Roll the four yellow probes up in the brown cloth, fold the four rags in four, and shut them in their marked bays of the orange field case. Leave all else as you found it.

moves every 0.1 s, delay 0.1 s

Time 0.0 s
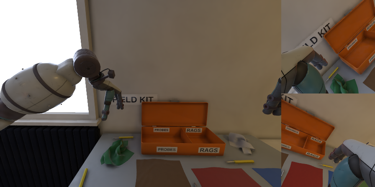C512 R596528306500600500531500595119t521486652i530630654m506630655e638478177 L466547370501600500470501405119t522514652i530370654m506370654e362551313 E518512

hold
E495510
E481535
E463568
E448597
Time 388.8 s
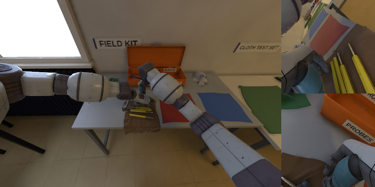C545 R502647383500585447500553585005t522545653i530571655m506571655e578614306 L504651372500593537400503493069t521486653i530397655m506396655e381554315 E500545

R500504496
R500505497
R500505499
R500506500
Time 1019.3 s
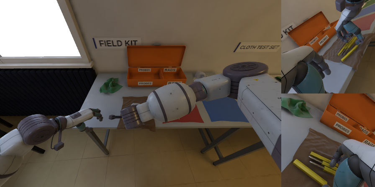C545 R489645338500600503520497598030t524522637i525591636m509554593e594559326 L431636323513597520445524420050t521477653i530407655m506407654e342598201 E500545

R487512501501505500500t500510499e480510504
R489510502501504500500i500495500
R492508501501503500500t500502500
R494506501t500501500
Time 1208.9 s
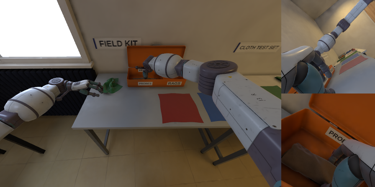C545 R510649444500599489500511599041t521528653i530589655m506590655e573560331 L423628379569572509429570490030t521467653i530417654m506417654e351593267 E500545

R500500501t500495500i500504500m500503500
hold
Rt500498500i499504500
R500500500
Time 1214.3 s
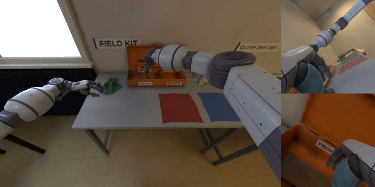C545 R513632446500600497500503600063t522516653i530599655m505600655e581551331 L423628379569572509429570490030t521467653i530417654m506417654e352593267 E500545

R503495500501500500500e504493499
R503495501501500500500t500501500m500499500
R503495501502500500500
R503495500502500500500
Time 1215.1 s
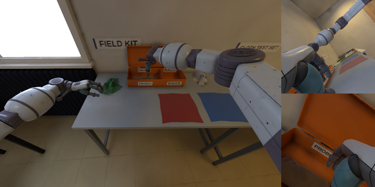C545 R515628446500600501500499600062t522517653i530599655m505599655e585548330 L423629379569572509429570490030t521467653i530417654m506417654e352593267 E500545

R503495501501500500500
R503495500501500500500
R502497500
R501498500501500500500
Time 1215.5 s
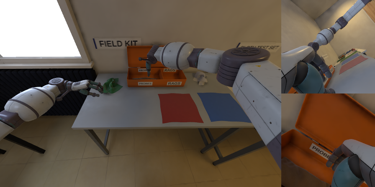C545 R516626446500600503500497600061t522517653i530599655m505599655e587547329 L423629379569572509429570490030t521467653i530417654m506417654e352593267 E500545

hold
R500500500
hold
Rt500501500i500499500m500499500 Lm500499500
R499497498500499500500t500503500i500498500 L499499502500498501500
R498494495501498500500t500501500i500499500m500498500 L498498504499497502500t500501500i500499500
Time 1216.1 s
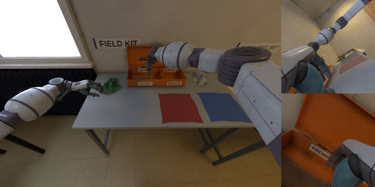C545 R516626446500600503499497600060t522517653i530598655m505598655e587547329 L423629379569572510429570490030t521467653i530417654m506417654e352593267 E500545

R496489490503496500500t500503500i500498500 L496496506498494504500
R494485487504494501500t500509499i500494499m500496499 L495495509497492506500t500502500i500498500m500499500
R493481483504492501500t500502500i500497500m500498500e521487493 L493493512497490508500i500499500
R491479481505490501500t500503500i500497500m500498500 L492492514497488509500i500499500m500498500
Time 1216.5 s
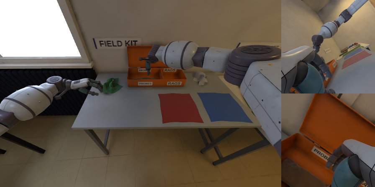C545 R514621443499600508493492599050t522524653i529594654m505595654e592545328 L421627382563577513426564481032t521469653i530415654m506416654e350590266 E500545

R489482479504488501500t500509499i500494500m500495500 L491493515497487509500t500501500i500499500
R486486479503487501500t500501500i500499500m500497500 L492493515497487509500t500502500i500498500m500498500
R486491481502486501500t500502500i500498500 L492492516497487509500
R486496482501485501500t499496500i500501500 L492493516496486509500
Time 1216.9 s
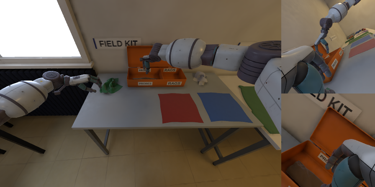C545 R509614434497599513476486596043t522527653i529590654m505591654e600541325 L417625389550585519423553465036t521470653i530414654m506414654e346583265 E500545

R487499483501485501500t500498500e509496496 L491494516496486509500i500499500m500499500
R486500484501485501500t500499500 L492494516496487510500t500501500i500499500m500499500
R486500484500486501500m500499500 L492494518496488510500i500499500
R486500484500486501500t500501500i500499500 L493494521495489511500
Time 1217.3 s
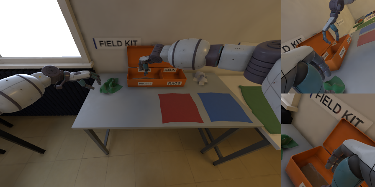C545 R503613427493599514455484588045t521525653i529591654m505591654e605539323 L413622397532592521425538446038t521471653i530412654m506412654e343573267 E500545

R486500484500485501500t500504500i500498500 L493497526493491511500
R486500484500485501500t500501500i501500500m500499500 L494499529492493512500
R486500485500486501500t500502500i500499500 L494502532491494512500
R486501485500486501500t500506499i500496499m500497499 L494503533490495512500
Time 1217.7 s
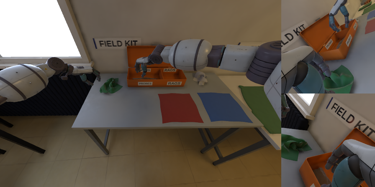C545 R498613421490599513439484578042t522528653i530590654m506590654e606539322 L410622406518597514427523435039t521471653i530412654m506412654e346569274 E500545

R488500486500487501500t500499500i500501500m501500500 L495503530491496511500
R490500488500489500500t500505500i500497500m500498500e500502500 L496502525492497510500
R492500491500492500500t500497501i500501501m500500501e499501500 L497501518494498508500
R494500494500494501500e500502500 L498501512497499506500
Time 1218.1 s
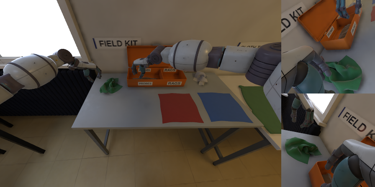C545 R493613415488599512427483566036t522531653i530587654m506588654e606540322 L407623417504600502429504430039t521471653i530412654m506412654e355566289 E500545

R497500497500497501500 L499501506499499503500
hold
hold
hold
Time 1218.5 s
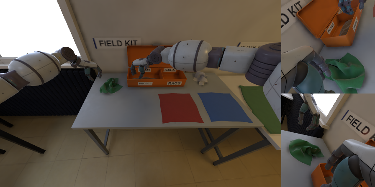C545 R491613414486598511425482563040t522528653i530588655m506589655e606541322 L406623419500600500430500429039t521471653i530412654m506412654e359565294 E500545

hold
hold
R497502500499500499500 L500502499499501501500t501501500i500499500m500499500
R492505500498500498500t500499500i500501500m500501500 L499504497t501502500
R485508501498501497500 L499506495498501502500m500499500
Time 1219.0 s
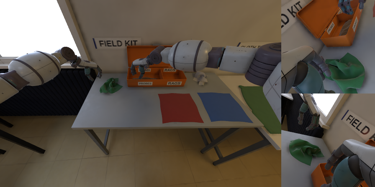C545 R491613414487599511425483563040t522528653i530588655m506589655e606541322 L406623419500600500429500429039t521472653i530412654m506412654e359565294 E500545

R480510502497501496500t500499500 L497509493497501503500t500502500i500499500m500498500
R474512502496501495500t500498500i500501500m500501500 L498511491496501504500i500499500
R471515502495502495500e464499514 L497513490496501504500t500502500i500498500m500498500
R469516502495502494500t500498500i500502500m500502500 L498514489496501504500
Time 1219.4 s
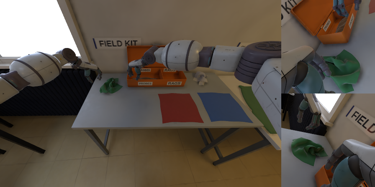C545 R484617414492599506425490565042t521527653i530589655m506590655e597541326 L405627416496600496428494430043t521474653i530411655m506410654e359565294 E500545

R469515502496501494500t500499500i500501500m500501500 L497514488496501505500t500502500i500498500m500499500
R469516501496501494500t500498500i500502500m500502500 L497514488496502505500
R470517502495502494500t500499500i500501500m500501500 L497514489496502504500i500499500m500499500
R470517504495502493500t500498500i500502500m500502500e453504509 L498514490496501504500t500501500i500499500
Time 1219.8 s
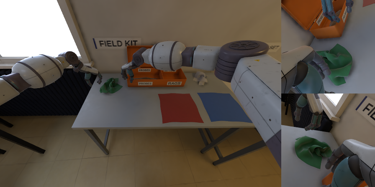C545 R472624414500600499426501567046t521525653i530591655m506591655e581543331 L404632411489599491428486432046t521476653i530408655m505409654e358565293 E500545

R471520505495502493500e451506507 L498516491496501504500t500501500i500499500m500498500
R472521507495502493500e450510505 L499517493496501503500
R475523507494502493500e449516502 L499517494497501502500
R479527507495502493500e449519500 L500519495498500502500
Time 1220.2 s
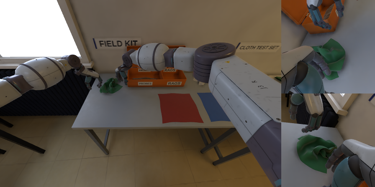C545 R460632416509599491428513568049t521523653i530593655m506593655e561546334 L403639407484598486428479434049t521476653i530407655m505407655e359566294 E500545

R483527508496502494500e453519497 L500516498499500502500
R488526505497501496500 L501516498
R493524503 L502514499
R498517502e491517497 L501510500
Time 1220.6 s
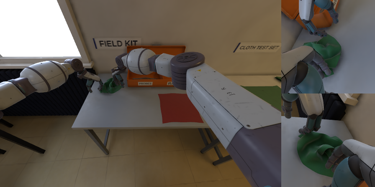C545 R453643418517597482431524568049t521523653i530593655m506593655e542555334 L403646406482597483428475435049t521476653i530407655m505407655e360568294 E500545

R500513500e497515498 L501506501
R501507500e500509499
hold
hold
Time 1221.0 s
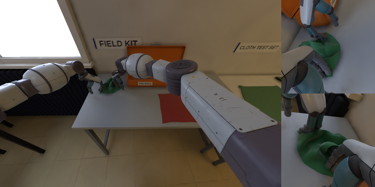C545 R453649419517597483431524568049t521523653i530593655m506593655e539561332 L403649406482597484428475435049t521476653i530407655m505407655e361570294 E500545

hold
L500501500
R500501500 L501502500
R500502500 L502502501
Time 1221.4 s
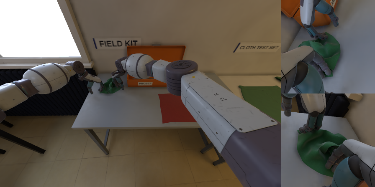C545 R453648419517597483431524568049t521523653i530593655m506593655e540561333 L403649406482597484428475435049t521476653i530407655m505407655e361570294 E500545

R500503500 L502502502
R500503500 L502502502
L502503502
L502503501
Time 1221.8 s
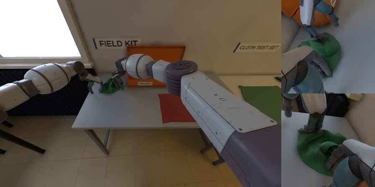C545 R453649419517597483431524568049t521523653i530593655m506593655e539561332 L404650407482597484428475435049t521476653i530407655m505407654e362570295 E500545

L502502501
hold
R500502500499500499500 Li500498500
Lm501500500
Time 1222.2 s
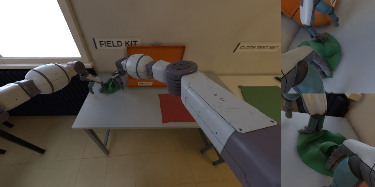C545 R453649419517597483431524569049t521523653i530592655m506593655e539561333 L404650407482597484428476435048t521476653i530409654m505407654e362570296 E500545

Ri500501500
Li500497500
Li500497501
hold
R500503500
Ri500501500 Li499497500m499500500
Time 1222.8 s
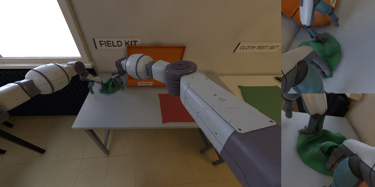C545 R453649419517597483431524568049t521523653i530592654m506593655e539561333 L404650407482597484428476435048t521476653i530408655m506407654e362570296 E500545

L500503500i499496500
Rm500500499
Li500496501
hold
Ri500502501m500500501
hold
R501503499
R502503497i501502500 L501503499
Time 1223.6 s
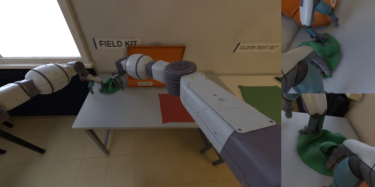C545 R452649419517597483431524568049t521523653i530593655m506593655e539561333 L404650407482597484428476435049t521476653i529408655m505407654e362570296 E500545

R503503495500501499500 L501503496i501496500
R505503490500502499500 L501503492
R507503486499503500500 L501503488i501496500
R510503482499503500500 L501503485
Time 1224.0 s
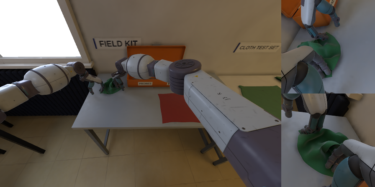C545 R454649416517597483433524570050t521523653i530594655m506593655e543560333 L405650405482597484428476435050t521476653i530405655m505407654e361570294 E500545

R510503479499503500500i500501500 L501503483499499500500
R511503478499503499500 L501503482i500500501
R511503478499504499500 L501503481499499501500
R511503478499504499500i499500501 L502503481499499501500i500501500
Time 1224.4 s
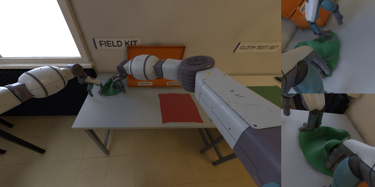C545 R458649408516597483436523573050t521523653i530594654m506593655e553557334 L405650398483597484429476434050t521477653i530404655m505407654e356570289 E500545

R511503477498504500500 L502503481
R512503478498503500500 L503503481499499500500i501501500
R512503478498503499500 L504503482
R512503478499504499500 L506503483499499500500
